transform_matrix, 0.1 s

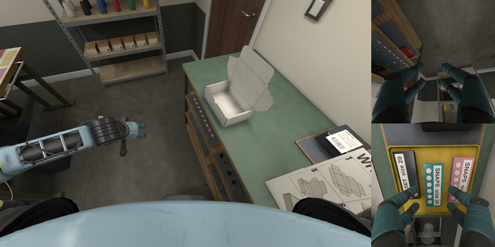R 175 -717 938, 0 0 -100, 32 -95 0, 57, tips 19 -37 131, 19 36 131, -19 36 131, -19 -36 131. L 413 216 930, 50 -2 -86, 4 100 0, 30, tips 18 23 131, 19 -23 131, -19 -23 131, -19 23 131. Base. Head 0 58. Camera 120 -1 1455, 53 0 -85, 0 -100 0
right matrix: 0.949 0.316 0.002 0.175 0.316 -0.949 0.001 -0.717 0.003 0.000 -1.000 0.938; gripper: 0.057; thumb: 0.019 -0.037 0.131; index: 0.019 0.036 0.131; middle: -0.019 0.036 0.131; ring: -0.019 -0.036 0.131
left matrix: -0.863 0.037 0.504 0.413 0.032 0.999 -0.019 0.216 -0.504 0.000 -0.864 0.930; gripper: 0.030; thumb: 0.018 0.023 0.131; index: 0.019 -0.023 0.131; middle: -0.019 -0.023 0.131; ring: -0.019 0.023 0.131
base: 0.000 0.000 0.000
head: 0.001 1.013

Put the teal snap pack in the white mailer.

right matrix: 0.949 0.315 0.003 0.175 0.315 -0.949 0.000 -0.720 0.003 0.001 -1.000 0.905; ring: -0.019 -0.037 0.131
left matrix: -0.863 0.037 0.504 0.413 0.032 0.999 -0.020 0.216 -0.504 -0.001 -0.863 0.930; index: 0.019 -0.023 0.130
head: 0.002 1.013
